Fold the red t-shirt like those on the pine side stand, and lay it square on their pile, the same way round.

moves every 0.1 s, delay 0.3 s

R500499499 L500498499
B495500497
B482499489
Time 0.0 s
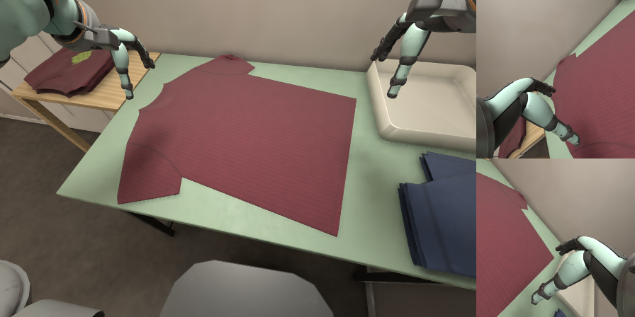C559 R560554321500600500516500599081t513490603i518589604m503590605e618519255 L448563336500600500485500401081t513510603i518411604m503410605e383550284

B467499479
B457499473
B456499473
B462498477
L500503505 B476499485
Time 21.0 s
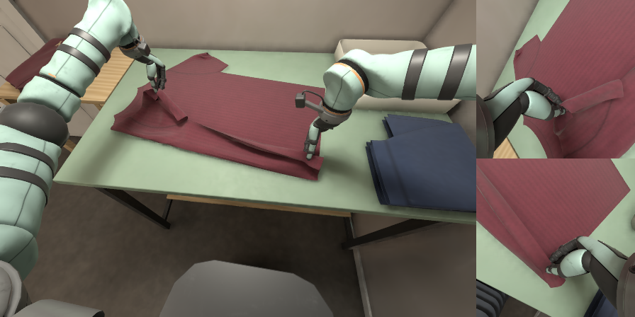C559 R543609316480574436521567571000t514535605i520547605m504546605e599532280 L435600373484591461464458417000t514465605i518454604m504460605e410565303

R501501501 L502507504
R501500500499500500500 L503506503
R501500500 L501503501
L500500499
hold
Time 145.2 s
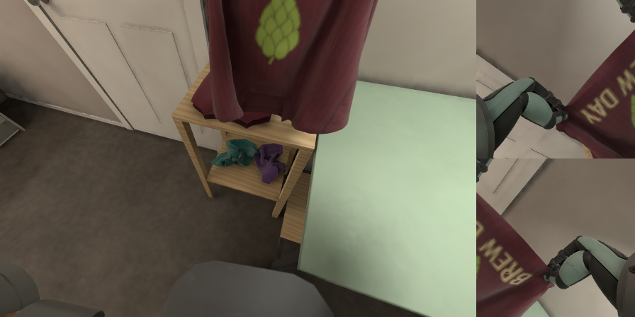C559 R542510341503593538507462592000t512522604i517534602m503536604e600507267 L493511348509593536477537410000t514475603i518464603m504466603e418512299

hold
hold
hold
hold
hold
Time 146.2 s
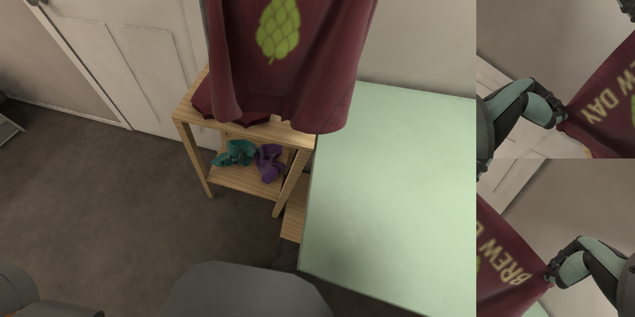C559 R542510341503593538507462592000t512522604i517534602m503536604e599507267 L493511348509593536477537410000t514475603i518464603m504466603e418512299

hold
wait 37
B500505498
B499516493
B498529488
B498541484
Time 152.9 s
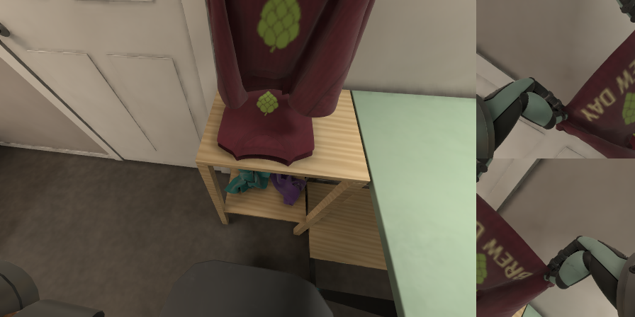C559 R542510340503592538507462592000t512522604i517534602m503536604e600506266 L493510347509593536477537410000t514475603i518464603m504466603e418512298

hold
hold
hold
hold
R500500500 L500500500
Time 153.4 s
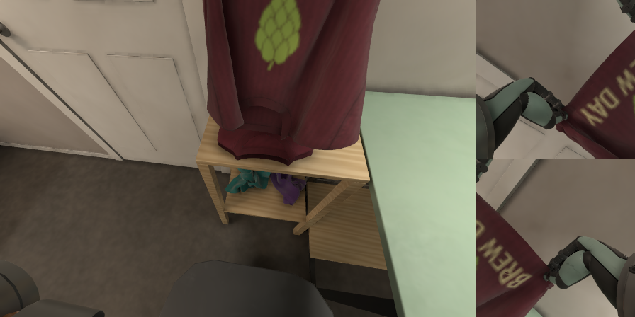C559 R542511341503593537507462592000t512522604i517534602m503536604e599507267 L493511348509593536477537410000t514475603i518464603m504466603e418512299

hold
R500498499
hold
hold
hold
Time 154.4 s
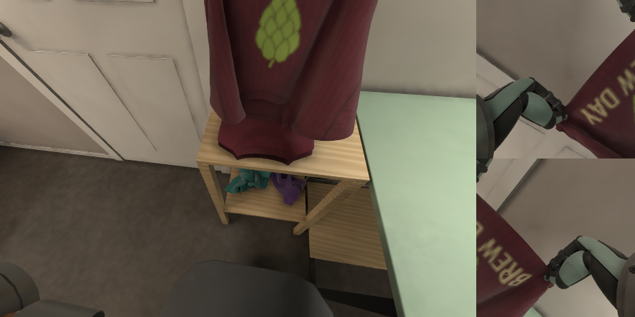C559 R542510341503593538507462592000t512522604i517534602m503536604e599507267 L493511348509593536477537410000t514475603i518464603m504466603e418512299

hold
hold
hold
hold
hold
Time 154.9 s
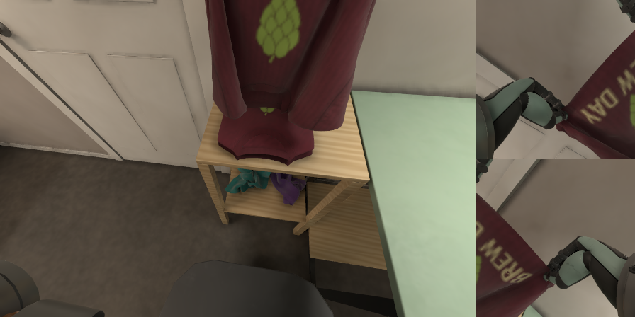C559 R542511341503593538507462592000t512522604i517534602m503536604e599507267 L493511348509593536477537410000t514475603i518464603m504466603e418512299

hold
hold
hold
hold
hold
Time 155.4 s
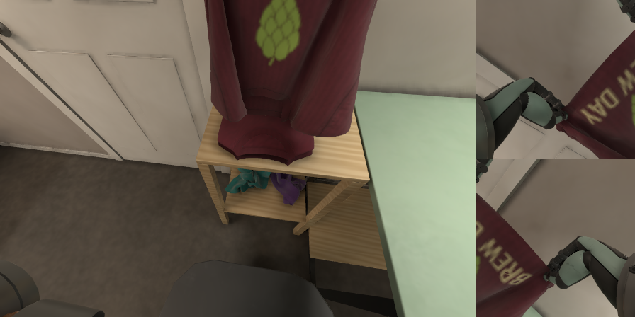C559 R542511341503593538507462592000t512522604i517534602m503536604e599507267 L493511348509593536477537410000t514475603i518464603m504466603e418512299

hold
hold
hold
hold
hold
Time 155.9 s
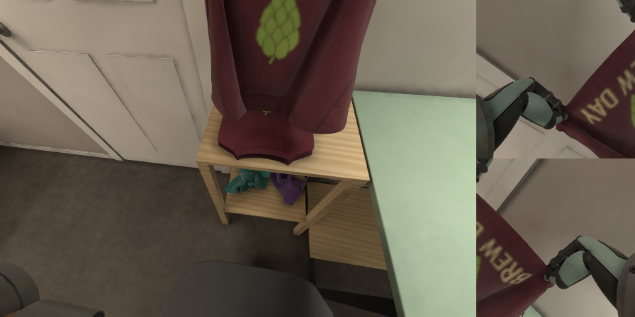C559 R542511341503593538507462592000t512522604i517534602m503536604e599507267 L493511348509593536477537410000t514475603i518464603m504466603e418512299

hold
hold
hold
hold
hold
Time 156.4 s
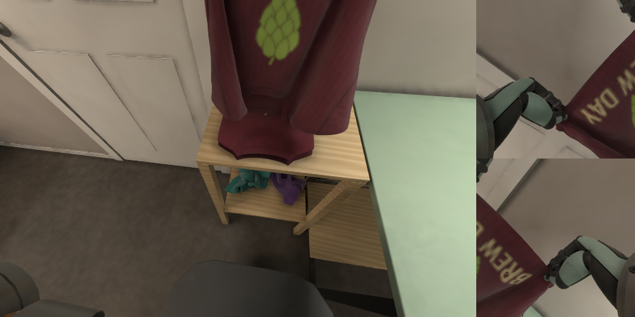C559 R542511341503593538507462592000t512522604i517534602m503536604e599507267 L493511348509593536477537410000t514475603i518464603m504466603e418512299

hold
hold
hold
hold
hold
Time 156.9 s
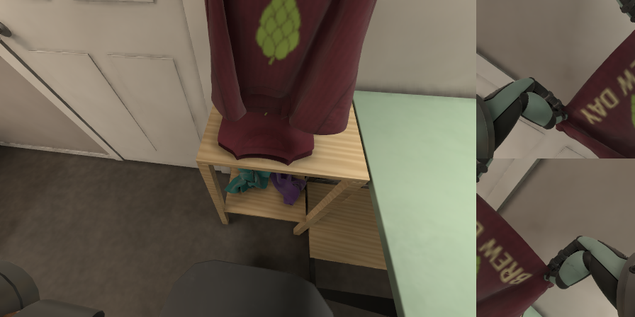C559 R542511341503593538507462592000t512522604i517534602m503536604e599507267 L493511348509593536477537410000t514475603i518464603m504466603e418512299

hold
hold
hold
hold
hold
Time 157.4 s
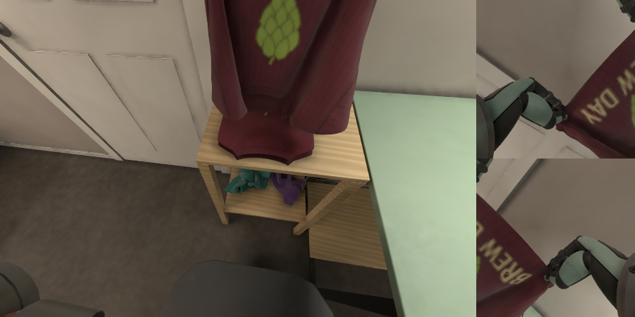C559 R542511341503593538507462592000t512522604i517534602m503536604e599507267 L493511348509593536477537410000t514475603i518464603m504466603e418512299

hold
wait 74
B500500499
B499501494
B498503485
B498504475
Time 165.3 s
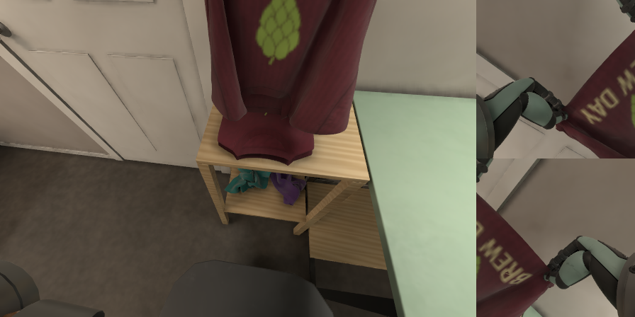C559 R542511341503593538507462592000t512522604i517534602m503536604e599507267 L493511348509593536477537410000t514475603i518464603m504466603e418512299

B497506466
B496507458
B495509450
B494510443
B493511437
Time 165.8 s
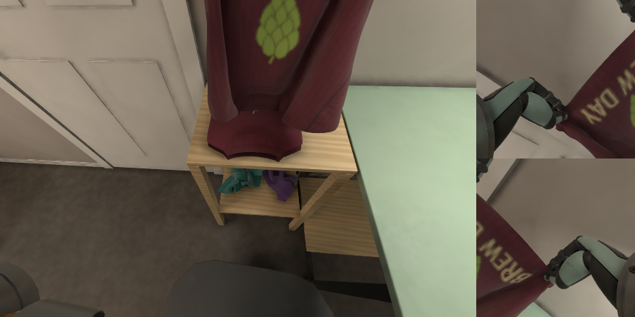C559 R542511341503593538507462592000t512522604i517534602m503536604e599507269 L493511348509593536477537410000t514475603i518464603m504466603e417512298

B493512432
B493513427
B493513424
B493513423
B493514422
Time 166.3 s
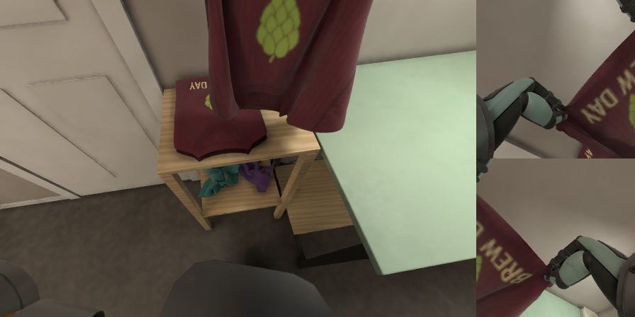C559 R542510341502593538507462592000t511522604i517534602m503536604e598507271 L493511348509593536477537410000t514475603i518464603m504466603e416512297

B492514422
B492513423
B493513426
B493512429
B494511435
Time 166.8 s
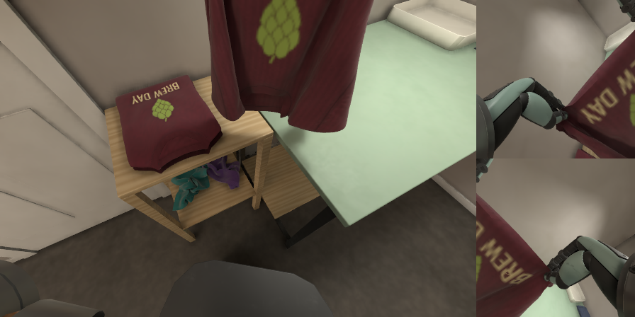C559 R542511341502593538507462592000t511522604i517534602m503536604e598507271 L493511348509593536477537410000t514475603i518464603m504466604e416512297

B494511440
B495510447
B495508454
B496506463
B497505471
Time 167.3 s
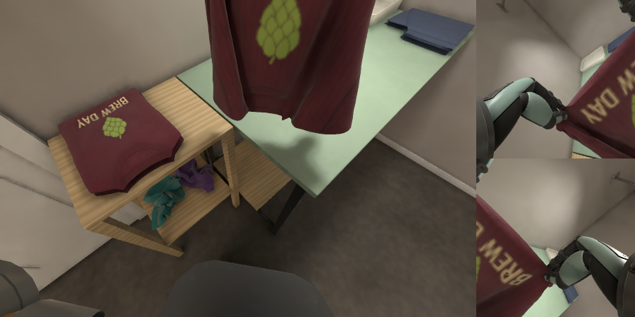C559 R542511341502593538507462592000t511522604i517533602m503536604e598507270 L493511349509593536477537410000t514475603i518464603m504466604e417512298

B498503480
B499501490
hold
hold
hold
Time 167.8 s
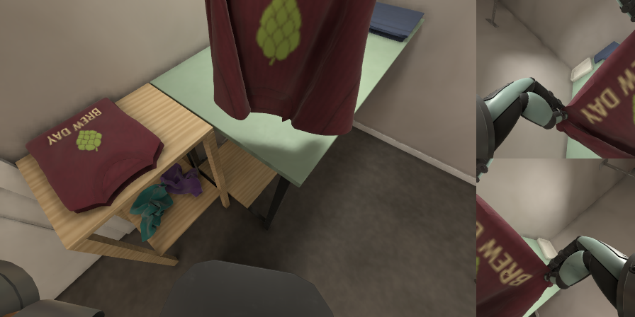C559 R542511341502593538507462592000t511522604i517533602m503536604e599507268 L493511349509593536477537410000t514475603i518464603m504466604e418512299

hold
hold
hold
hold
hold
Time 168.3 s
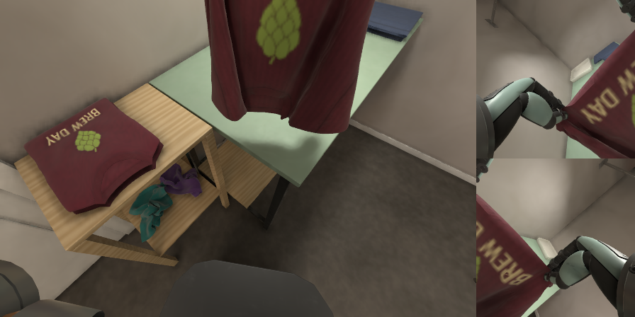C559 R542511341503593538507462592000t511522604i517533602m503536604e599507267 L493511348509593536477537410000t514475603i518464603m504466604e418512299

hold
hold
hold
hold
hold
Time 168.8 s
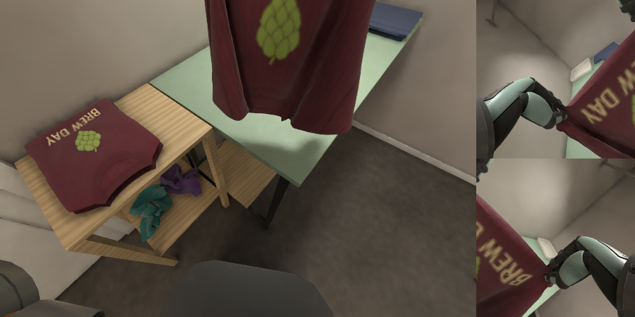C559 R542511341503593538507462592000t511522604i517533602m503536604e599507267 L493511348509593536477537410000t514475603i518464603m504466604e418512299

hold
hold
hold
hold
hold
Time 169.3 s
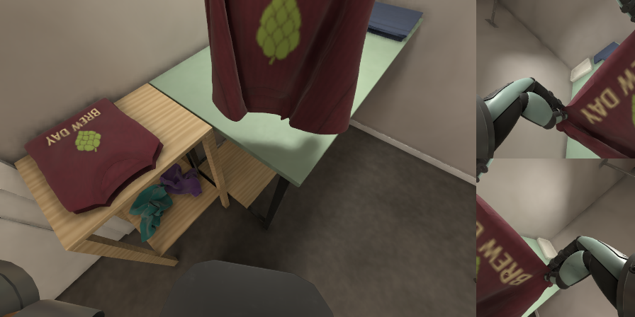C559 R542511341503593538507462592000t511522604i517533602m503536604e599507267 L493511348509593536477537410000t514475603i518464603m504466604e418512299

hold
hold
hold
hold
hold
hold
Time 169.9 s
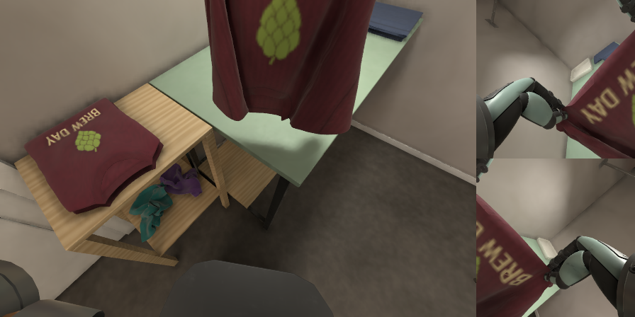C559 R542511341503593538507462592000t511522604i517533602m503536604e599507267 L493511348509593536477537410000t514475603i518464603m504466604e418512299

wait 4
R493499494500503500500 L495499500500503500500
R486500490500506500500 L491500502500506500500
R482501489500507500500 L488502504500507500500
R481502488500507500500 L487502505500508500500
R482504489500508499500 L487503505500508500500
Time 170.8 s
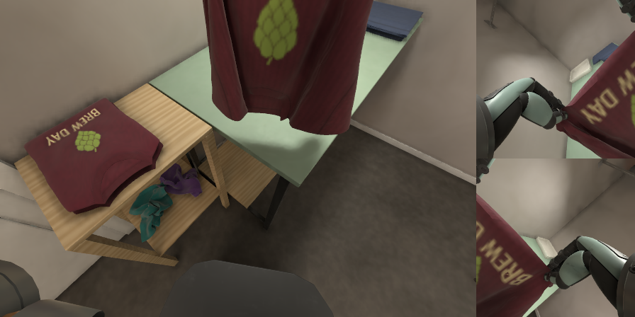C559 R540511339504593538510462592000t511522604i517533602m503536604e598506267 L492511349510593536474537411000t514475603i518464603m504466604e417513299

R483505489500509500500 L488504505500508500500
R484505490500508500500 L489505505500508500500
R485506491499507500500 L489506505501508500500
R487508493499507500500 L490508505501507500500
R489509495500506500500 L492509505500506500500
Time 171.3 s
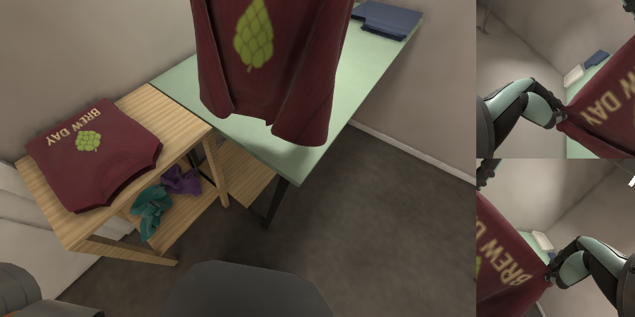C559 R531514334510592537524462589000t511522604i517533602m503536604e590499268 L486514352516593534461537416000t514475603i518464603m504466604e410520299

R493510498500504500500 L495510504500504500500
R497512501500503500500 L498512504500503500500
R501515504500503500500 L502514507500503500500
R503517507 L505517510500502500500
R505518508500501501500 L507519513500501500500
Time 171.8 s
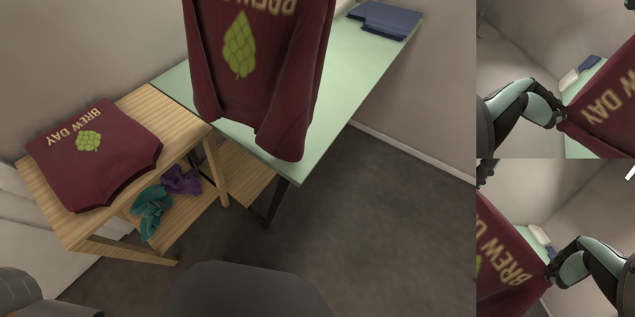C559 R525520332514593535533462586000t511522604i517533602m503536604e581495269 L481520356519593532452538421000t514475603i518464603m504466604e404526298

R506519509500501501500 L509519514500501500500
R507518509500501500500 L509518512
R507517509 L508517511
R506517509 L507516511
R506517509 L507516510
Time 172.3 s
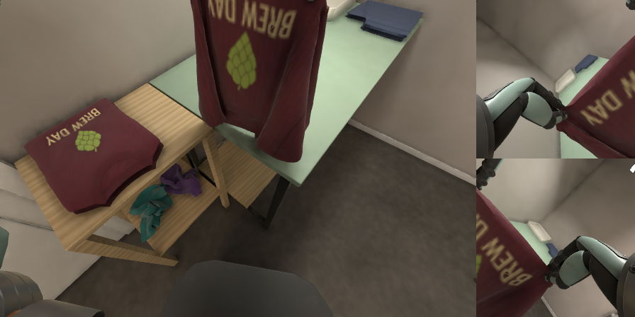C559 R527530337514593534536463585000t510522604i517533602m503536604e581499273 L484531363521593531450537422000t514475603i518464603m504466604e405533301

R507516509 L507515510
R507514509 L507515510
R507514510 L508514509
R507514509 L507513509
R507512509 L506513509
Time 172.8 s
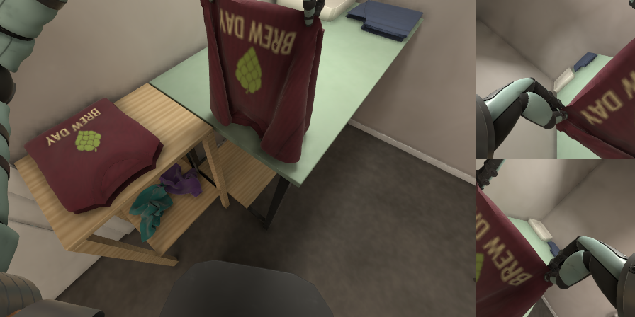C559 R530541344515593534537463585000t510522604i517533602m503536604e583505277 L488541370521593531450537422000t514475603i518464603m504465604e409539304

R507511509 L506511508
R507510508 L506510507
R507509507 L506509507
R506508506 L506508506
R505507505 L505507504
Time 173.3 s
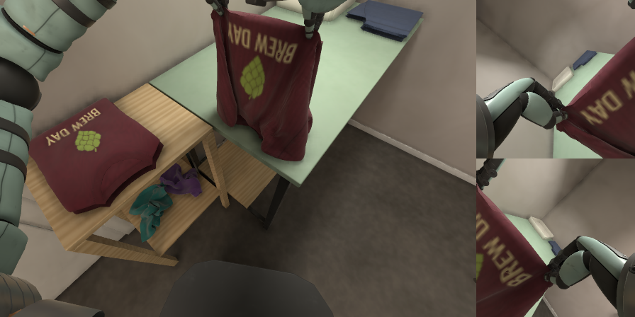C559 R534549350515593534536463585000t510522604i517533602m503536604e585511279 L492549375521593531450538422000t514475603i518464603m504465604e413544306

R503503502
R502500500 L501499499
L500498498
R500498498
B501500500
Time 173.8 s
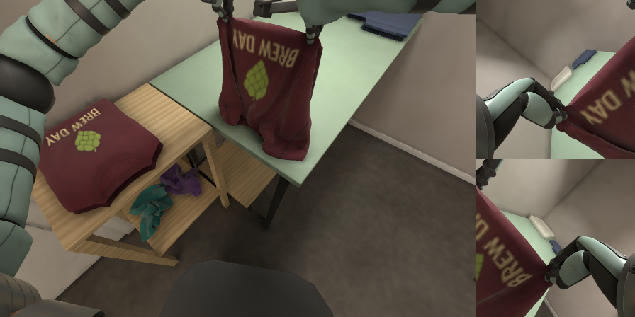C559 R536553353515593534536463585000t510522604i517533602m503536604e587515281 L494553378521593531450538422000t514475603i518464603m504465604e415547307

B507497500
B519492500
B532487500
B541483500
B546481500
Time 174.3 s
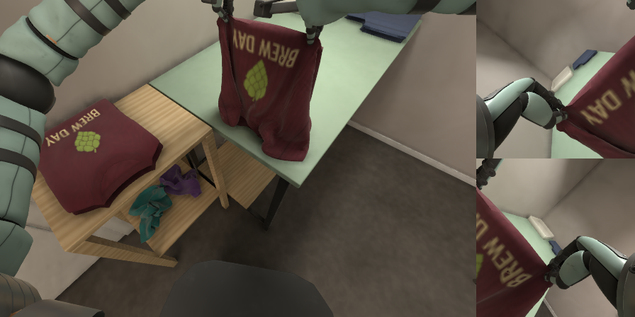C558 R536552353515593535536462585000t510522604i517533602m503536604e587516281 L494552379521592532450538422000t514475603i518464603m504465604e416547308

B547481500
B543483500
B535486500
B523491500
B510496499
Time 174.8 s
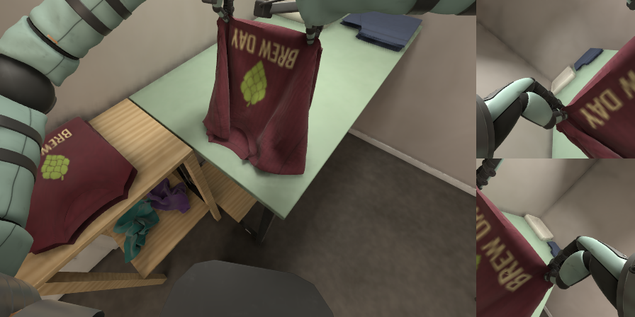C559 R536553353514593534537463585000t510522604i517533602m503536604e585515277 L494553378520593531450537422000t514475603i518464603m504466604e413547304

hold
hold
hold
hold
hold
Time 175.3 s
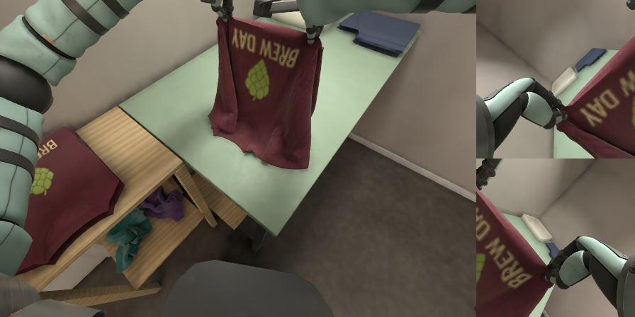C559 R536552352515593535536462585000t510522604i517533602m503536604e587515280 L493552378521593532450538422000t514475603i518464603m504465604e415546307

hold
hold
hold
hold
R502503501 L502503501
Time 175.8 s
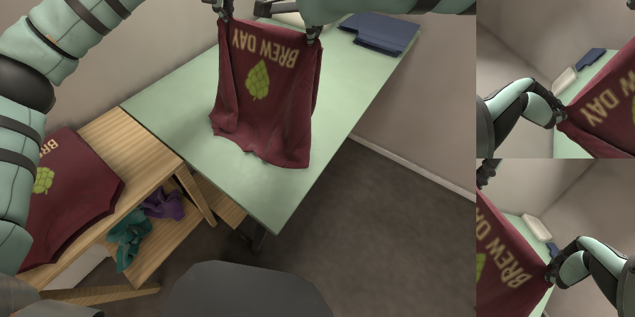C559 R536553353515593534537463585000t510522604i517533602m503536604e587515280 L494553378521593531450537422000t514475603i518464603m504465604e415547307

R503508504 L504508504
R504510505 L504510505
R505511505 L504510505
R504511505 L504511505
R504513505 L504513505
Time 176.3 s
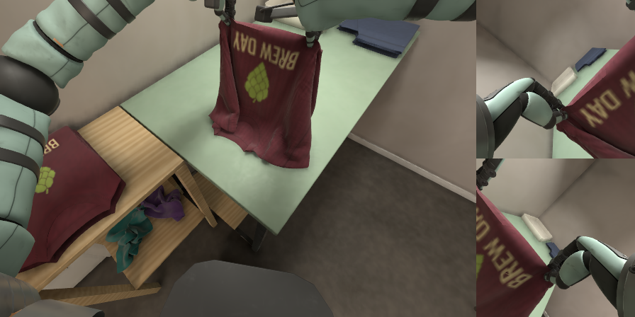C559 R537555354515593534537463585000t510522604i517533602m503536604e587517281 L495555380521593531450538422000t514475603i518464603m504465604e416548308

R505515506 L504514506
R505515507 L506515507
R505516507 L505517507
R506517506 L506517506
R506518506 L505517507
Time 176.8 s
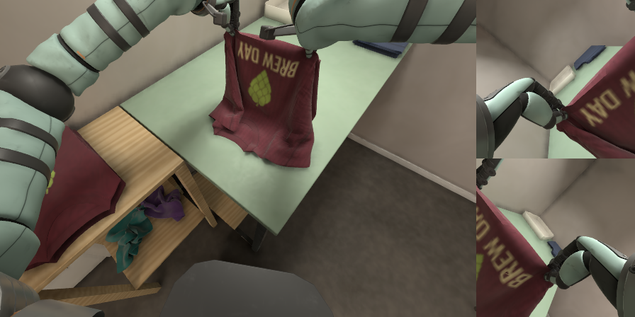C559 R539564358515593534537463585000t510522604i517533602m503536604e588522283 L497564384521593531450538422000t514475603i518464603m504465604e419552309

R506518507 L505518507
R505519507 L505519507
R505520507 L505520507
R505520507 L505520507
R505519506 L505520506
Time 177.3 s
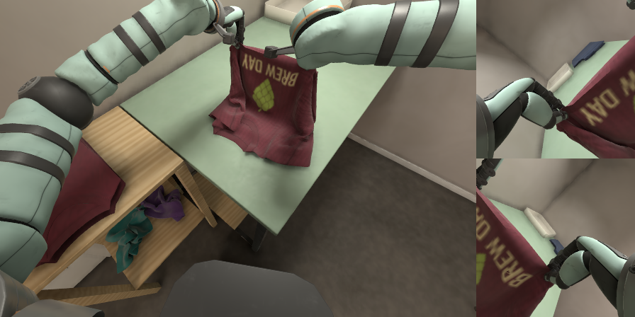C559 R542575363515593534537463585000t510522604i517533602m503536604e588529285 L500575389521593531450537422000t514475603i518464603m504465604e423557309

R505519506e498512503 L505519506
R504520506e497512503 L505519505
R504520506e497514503 L504520505
R504519505e497515503 L504519505
R504519505e496514503 L504519505
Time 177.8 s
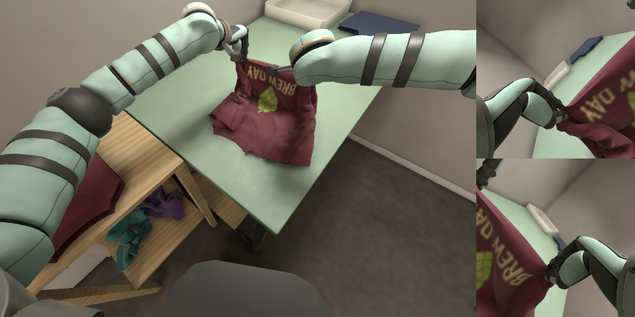C559 R545587367515593534537463585000t510522604i517533602m503536604e588536287 L503587393521593531450538422000t514475603i518464603m504465604e429563310

R504518505 L503518505
R504518504 L503517504
R503517504 L503517503
R503516503 L503516503
R503515503 L503515502
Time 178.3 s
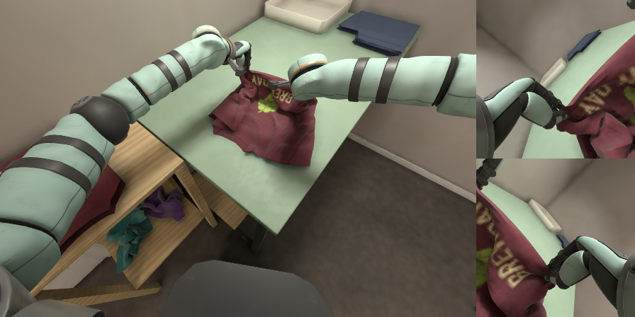C559 R547598371515593534537463585000t510522604i517533602m503536604e586543288 L505598397521593531450538422000t514475603i518464603m504465604e434568309

R503514503 L502514502
R502512502 L502512501
R502511501 L502510501
R501509501 L501509500
R501504500 L500504499
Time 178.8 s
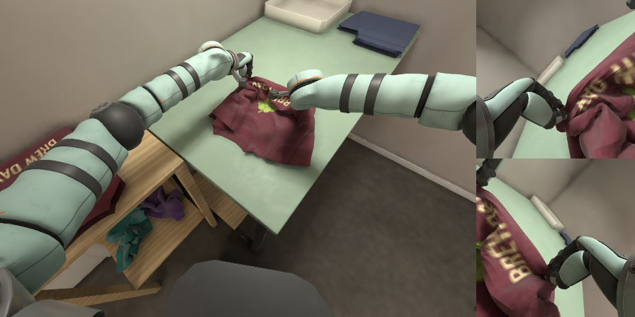C559 R549608374515593534537463585000t510522604i517533602m503536604e585550289 L506608400521593531450538422000t514475603i518464603m504465604e440571309

R500500499
hold
hold
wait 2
Rt505527490i498489494m501494496 Lt502475490i497514492m501504497
R500498499t503513496i501506501m500509500 Lt500489497i500498500m499490501
